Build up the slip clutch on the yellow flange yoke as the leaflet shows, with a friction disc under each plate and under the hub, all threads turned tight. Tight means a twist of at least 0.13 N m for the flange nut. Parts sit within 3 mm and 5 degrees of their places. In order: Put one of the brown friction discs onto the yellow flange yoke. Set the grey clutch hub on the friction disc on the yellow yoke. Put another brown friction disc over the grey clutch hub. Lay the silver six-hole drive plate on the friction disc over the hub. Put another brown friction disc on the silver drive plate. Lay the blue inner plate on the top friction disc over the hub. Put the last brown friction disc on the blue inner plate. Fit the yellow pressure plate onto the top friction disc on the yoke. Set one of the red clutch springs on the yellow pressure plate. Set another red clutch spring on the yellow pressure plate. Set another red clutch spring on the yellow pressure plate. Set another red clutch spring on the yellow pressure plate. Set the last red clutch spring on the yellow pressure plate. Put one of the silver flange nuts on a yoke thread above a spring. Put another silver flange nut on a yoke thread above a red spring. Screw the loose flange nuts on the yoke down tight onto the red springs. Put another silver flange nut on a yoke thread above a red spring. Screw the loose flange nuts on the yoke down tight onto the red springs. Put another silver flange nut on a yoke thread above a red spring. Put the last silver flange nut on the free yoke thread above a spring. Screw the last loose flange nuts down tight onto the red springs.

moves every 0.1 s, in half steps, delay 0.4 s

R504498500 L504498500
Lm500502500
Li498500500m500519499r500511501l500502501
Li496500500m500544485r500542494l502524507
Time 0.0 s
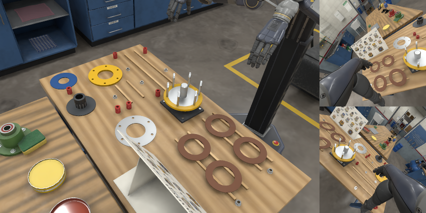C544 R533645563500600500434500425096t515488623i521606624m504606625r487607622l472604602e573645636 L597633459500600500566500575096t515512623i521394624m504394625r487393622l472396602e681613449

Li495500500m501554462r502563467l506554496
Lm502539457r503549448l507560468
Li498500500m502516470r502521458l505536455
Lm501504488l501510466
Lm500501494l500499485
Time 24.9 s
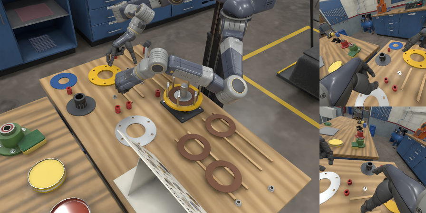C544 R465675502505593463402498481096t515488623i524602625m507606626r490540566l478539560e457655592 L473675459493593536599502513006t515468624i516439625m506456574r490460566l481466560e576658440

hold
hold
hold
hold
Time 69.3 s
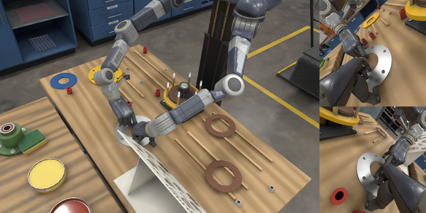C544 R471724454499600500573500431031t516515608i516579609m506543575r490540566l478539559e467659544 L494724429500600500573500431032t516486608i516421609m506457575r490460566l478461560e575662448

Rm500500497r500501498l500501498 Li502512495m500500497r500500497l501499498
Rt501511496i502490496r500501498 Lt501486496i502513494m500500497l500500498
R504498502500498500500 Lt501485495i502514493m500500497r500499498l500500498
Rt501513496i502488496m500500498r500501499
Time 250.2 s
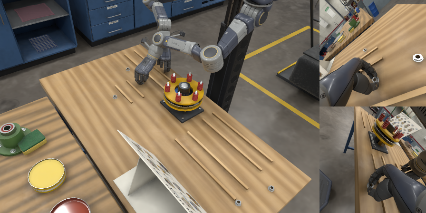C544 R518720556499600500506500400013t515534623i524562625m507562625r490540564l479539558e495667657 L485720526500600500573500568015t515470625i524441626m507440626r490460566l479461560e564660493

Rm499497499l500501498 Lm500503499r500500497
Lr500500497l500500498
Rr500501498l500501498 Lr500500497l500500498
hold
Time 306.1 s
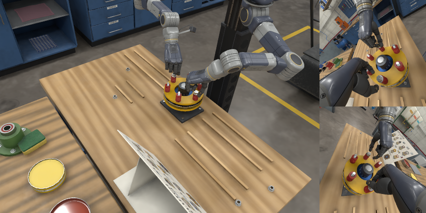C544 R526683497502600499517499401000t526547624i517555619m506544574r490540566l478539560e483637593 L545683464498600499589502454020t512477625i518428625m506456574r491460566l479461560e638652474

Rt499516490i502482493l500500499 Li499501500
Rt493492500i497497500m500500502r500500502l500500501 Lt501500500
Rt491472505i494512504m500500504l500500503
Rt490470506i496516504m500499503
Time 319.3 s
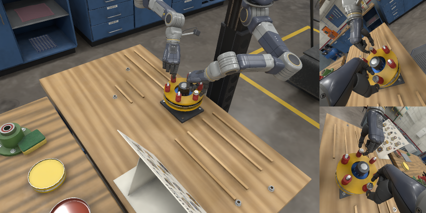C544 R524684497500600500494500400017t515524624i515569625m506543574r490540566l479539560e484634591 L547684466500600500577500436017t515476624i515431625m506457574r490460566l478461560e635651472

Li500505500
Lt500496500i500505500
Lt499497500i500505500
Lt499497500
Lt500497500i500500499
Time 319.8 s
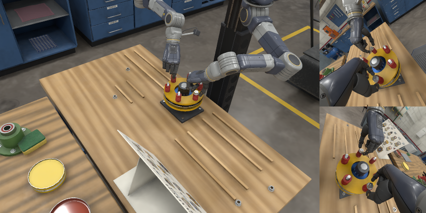C544 R524684497500600500494500400017t515524624i515569625m506543574r490540566l479539560e484634591 L547685466500600500578500437015t515474624i515433626m506457574r490460566l478461560e635652473

Lt500496500
Lt500496500
Lt500496500
Lt501491497i501510497m500500499r500500499l501500499
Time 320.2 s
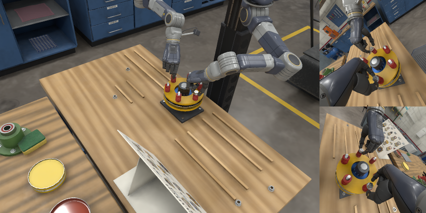C544 R524684497500600500494500400017t515524624i515569625m506543574r490540566l479539560e484634591 L547684466500600500578500437007t515469624i515437626m506457574r490460566l478461560e635652473

L500498504t503478491i504524491m500500497r500500497l501500497
Lt505466482i507535482
Lt505465481i507535481m500500497r500500497l501500497
Lt505465481m500500497r500500497l501500497
Lm500500497r500500497
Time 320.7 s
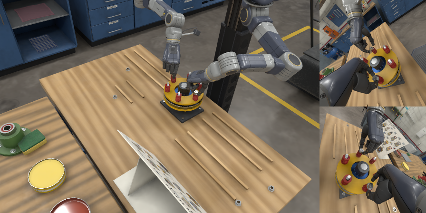C544 R524684497500600500494500400017t515524624i515569625m506543574r490540566l479539560e484634591 L547684466500600500578500437004t515466624i515437625m506457574r490460566l479461560e635652473

Lm500500497r500500497l500500498
Lm500500497r500500497l500500498
hold
Lm500500497r500499498l500499498
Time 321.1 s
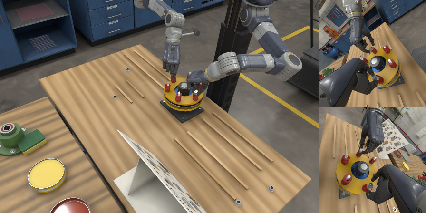C544 R524684497500600500494500400017t515524624i515569625m506543574r490540566l479539560e484634591 L547684466500600500578500437002t515464623i516439624m506457570r490460562l479461555e635652473

hold
hold
Lm500499498r499499499l500499499
hold
hold
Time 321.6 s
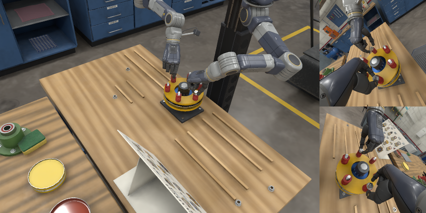C544 R524684497500600500494500400017t515524624i515569625m506543574r490540566l479539560e484634591 L547684466500600500578500437002t515464623i516439624m507456566r490460558l479461553e635652473

Lr500499499l500499500
L500498504498502500500
L500498504498516500500
L498498504500528498500
L498498504500534498500
L498498504500536500500e465484486
L498498504500534500500
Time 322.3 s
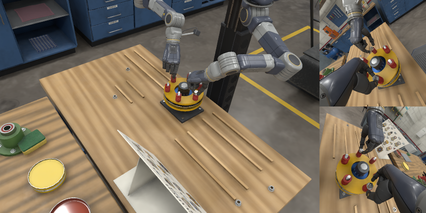C544 R524684497500600500494500400017t515524624i515569625m506543574r490540566l479539560e484634591 L547684466500600500578500437002t515464623i516439624m507455563r490458556l478459551e635652473

L500498504500534500500t500465482r500499499
L500498506498536500500
L498498506498532500500
L500498506500518498500t496465482
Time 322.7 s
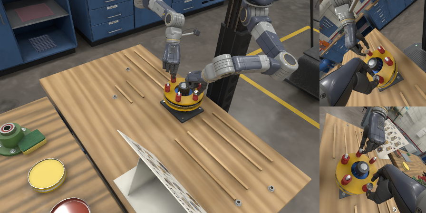C544 R524684497500600500494500400017t515524624i515569625m506543574r490540566l479539560e484634591 L547685466500600500561500420002t519464623i516440624m507455563r490458556l478458551e629650470

hold
L502498506500502500500
hold
Lt494465482i507535481
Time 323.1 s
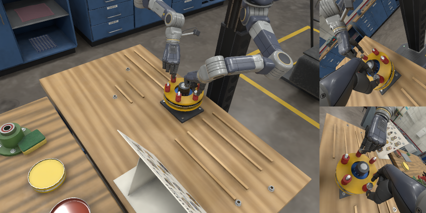C544 R524684497500600500494500400017t515524624i515569625m506543574r490540566l479539560e483634591 L546685466499600499539500408002t522464623i516440624m507455563r490457556l478458551e622648469

hold
hold
hold
L500498504
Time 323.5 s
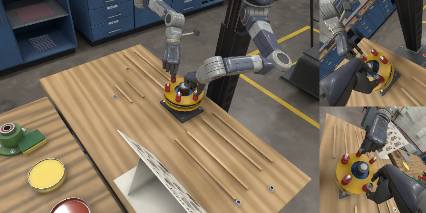C544 R524684497500600500494500400017t515524624i515569625m506543574r490540566l479539560e484634591 L546685466500600500537500407002t522464623i516440624m507455563r490457556l478458551e622648468

hold
Lt495465481i507535480
hold
hold
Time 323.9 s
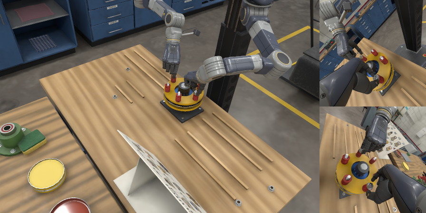C544 R524684497500600500494500400017t515524624i515569625m506543574r490540566l479539560e484634591 L547684466500600500537500407002t520465624i516440624m507455563r490457556l478458551e622648468

hold
hold
hold
Lt497481493i504520493
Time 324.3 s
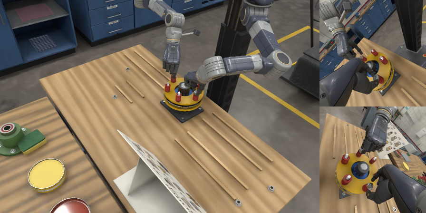C544 R524684497500600500494500400017t515524624i515569625m506543574r490540566l479539560e484634591 L547684466500600500537500407002t519465624i516439624m507455563r490457556l478458551e622648468

Lt501500500i500501500
Lt500501500i499499500
Lt500502499i499498499
Lt499503499i500497499
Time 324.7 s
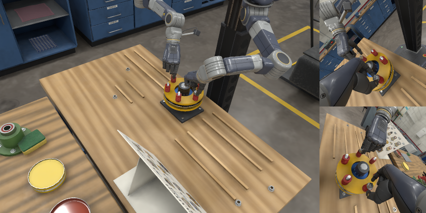C544 R524684497500600500494500400017t515524624i515569625m506543574r490540566l479539560e484634591 L547684466500600500537500407002t517465624i516439624m507455563r490457556l478458551e622648468

Lt499508500i500493500m500500502r500501502l500501501
Lt497508501i499493501m500501506r500503503l500500503
Li499497501r500502506l500501503
L502498504t498502500m500500506r500501504l501502506
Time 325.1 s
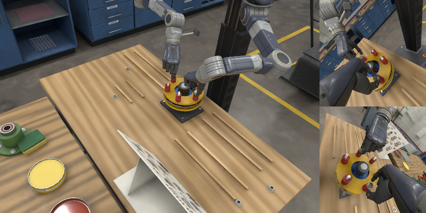C544 R524684497500600500494500400017t515524624i515569625m506543574r490540566l479539560e484634591 L547684466500600500537500407006t519467624i516438625m507455563r490457556l478458551e622647468

L506496506t499500500m500500506
L508496505r500500502l500500503
Lr500500502l500500502
L502498504r500500502
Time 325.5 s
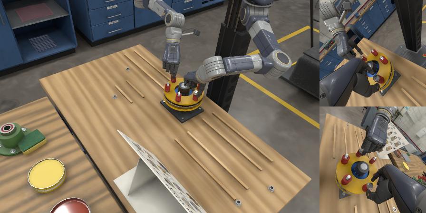C544 R524684497500600500494500400017t515524624i515569625m506543574r490540566l479539560e484634591 L546684466500600500537500407017t516475624i515430625m507456568r490460559l478459554e622647468

Lr500500502
Lr500500502
Lr500500502
hold
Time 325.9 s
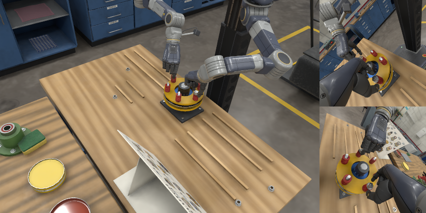C544 R524684497500600500494500400017t515524624i515569625m506543574r490540566l479539560e484634591 L548684466500600500537500407017t515476624i515431625m507457573r490460563l478460558e623648469

L500498504500498500500
L500498504500494500500e504496500
L500498502498488500500e512496501
L502498502498482500500
L502500504500480500500
L500500502500478500500
L500498502500478500500
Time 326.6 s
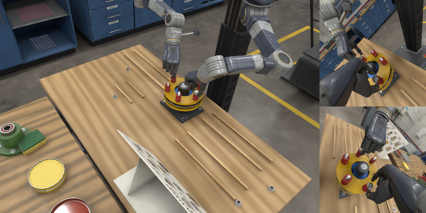C544 R524684497500600500494500400017t515524624i515569625m506543574r490540566l479539560e484634591 L548684467500600500538500408017t515476624i515431625m507457574r490460566l478461559e623647469

L500498504500478500500
L500498504500478500500
L500498502500480500500
L500498502500480500500e516500505
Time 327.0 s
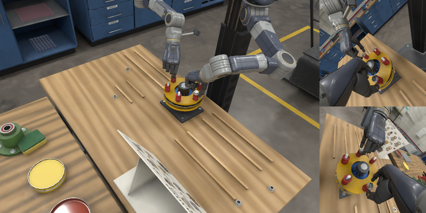C544 R524684497500600500494500400017t515524624i515569625m506543574r490540566l479539560e484634591 L548684467500600499550500413017t515476624i515431625m507457574r490460566l478461559e627649470

L500500502500478500500
L502500502500478500500
L500500504500480500500
L500498504498480500500
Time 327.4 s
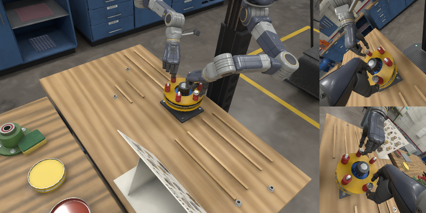C544 R524684497500600500494500400017t515524624i515569625m506543574r490540566l479539560e484634591 L548684467500600500564500423017t515476624i515431625m507457574r490460566l478461559e631650471

L500498504498478500500
L502498502500478502500
L500498502500478502500e516500505
L500498504500480500500
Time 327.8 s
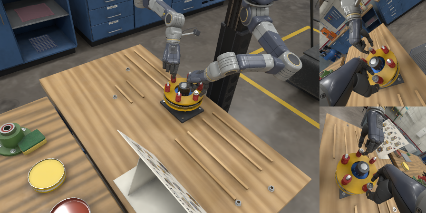C544 R524684497500600500494500400017t515524624i515569625m506543574r490540566l479539560e484634591 L548684466500600500576500434017t515476624i515431625m507457574r490460566l478461559e635651473

L500498502500480500500
L500498502500478500500
L500498504500478500500
L502500504500478500500
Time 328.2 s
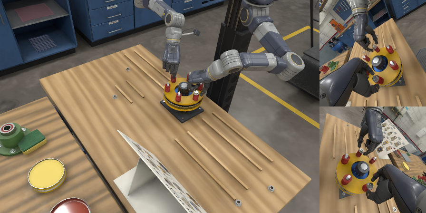C544 R524684497500600500494500400017t515524624i515569625m506543574r490540566l479539560e484634591 L548684466500600500587500450017t515476624i515431625m507457574r490460566l478461559e639652474

L502500502498480500500
L500498502498480500500
L500498502500478500500
L500498502500478500500e510496503
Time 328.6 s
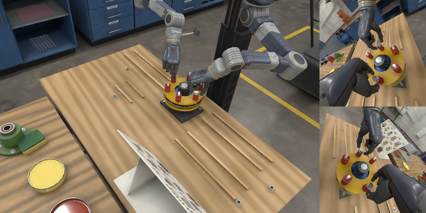C544 R524684497500600500494500400017t515524624i515569625m506543574r490540566l479539560e484634591 L548684466500600500593500463017t515476624i515431625m507457574r490460566l478461559e642653476

L500498504500480500500
L500498504500480500500
L502500504500478500500
L500500502498480500500
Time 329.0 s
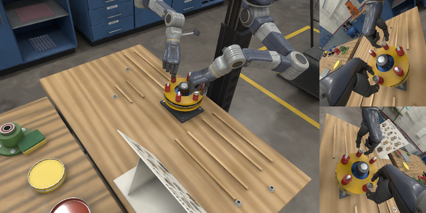C544 R524684497500600500494500400017t515524624i515569625m506543574r490540566l479539560e484634591 L548684466500600500598500481017t515476624i515431625m507457574r490460566l478461559e645653477

L500498502498486500500
L500498502500492500500
hold
hold
